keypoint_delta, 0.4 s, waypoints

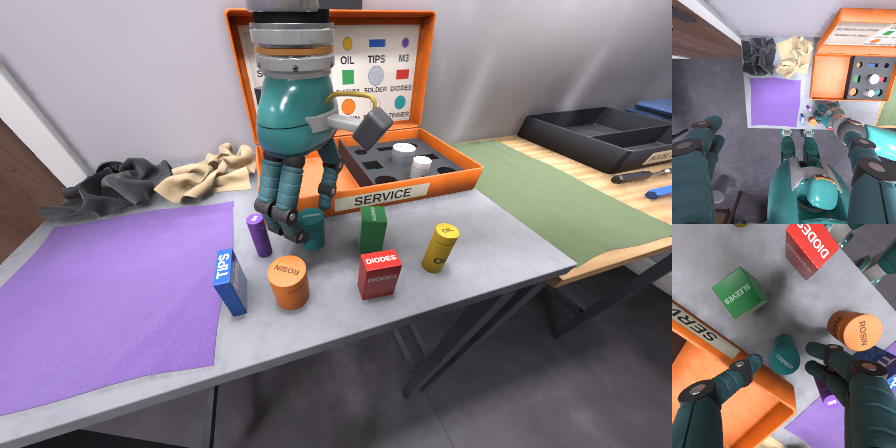R -31 176 214, 0 100 1, -51 0 -86, 46, tips 0 -32 145, 12 31 146, -12 31 147. L -240 -243 241, 0 100 0, 97 0 26, 126, tips 0 75 145, 12 -74 147, -12 -74 147. Base. Head -15 42. Camera 226, 0 67 74, 100 0 0

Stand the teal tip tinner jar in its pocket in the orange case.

R500500500496500493504500507t500504500i500496500m500495500 L500500500500501500500500500 B500500500 E501500
